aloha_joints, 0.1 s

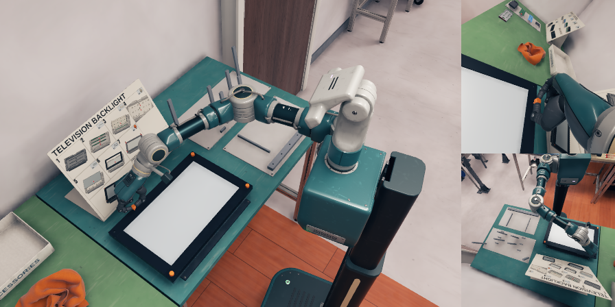R joints 83 10 -90 70 88 -45 -5, 615 175 100, 2 7 -100, 45 89 7, 3, tips 18 33 106, 18 58 108, 7 44 67, -10 41 59, -22 41 53. Torso joints 701. Base. Camera 29 692 1205, 27 -59 -76, -91 -42 -1
[1.457, 0.173, -1.578, 1.215, 1.542, -0.790, -0.086, 0.03, 0.018, 0.033, 0.106, 0.018, 0.058, 0.108, 0.007, 0.044, 0.067, -0.010, 0.041, 0.059, -0.022, 0.041, 0.053, 0.701, 0.000, 0.000, 0.000]

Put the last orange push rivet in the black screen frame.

[1.433, -0.019, -1.531, 0.927, 1.585, -0.809, -0.219, 0.00, 0.018, 0.034, 0.105, 0.019, 0.055, 0.106, 0.007, 0.044, 0.067, -0.010, 0.041, 0.060, -0.021, 0.040, 0.054, 0.701, 0.000, 0.000, 0.000]
